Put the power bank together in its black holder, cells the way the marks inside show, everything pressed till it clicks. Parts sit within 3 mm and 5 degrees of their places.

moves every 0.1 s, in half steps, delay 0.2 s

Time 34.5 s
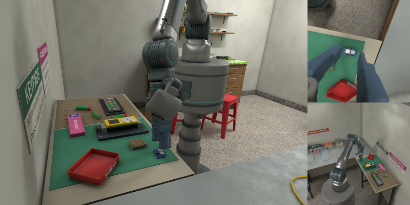C520 R513584375507597479530478407047e532452451

R501504504
R501512504
R501518504
R501522504
R499520504
R499512506
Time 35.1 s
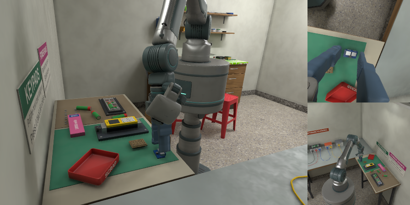C520 R513588375507597479530478407047e531454450

R497506507
R499502506
hold
hold
R501498504500500500481
hold
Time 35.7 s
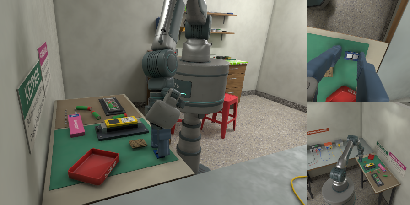C520 R513591376507597479530478407046e531456449

hold
hold
hold
hold
R500496502500500500494
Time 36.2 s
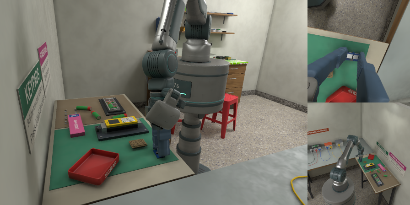C520 R513591376507598479530478407031e531456449

hold
hold
R498486502
R497472507
R492450518500494500500
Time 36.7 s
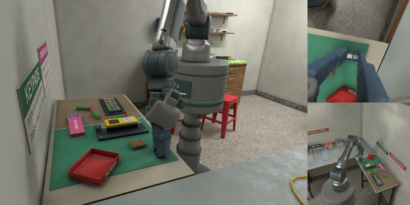C520 R513590376507598479530478407031e531456450

R483432535500486500500
R471440560502476500500
R460462585502468500500
R450484597502462500500
R448494604504460501500
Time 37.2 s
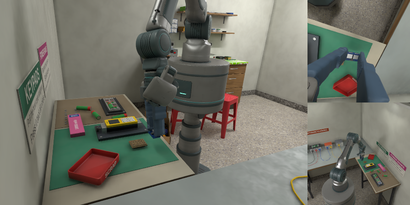C520 R507577389510598481546478414031e527443459

R448498606504460501500
R448498606502460502500
R447498609503458503500
R447498609503458503500
R446498607503458503500
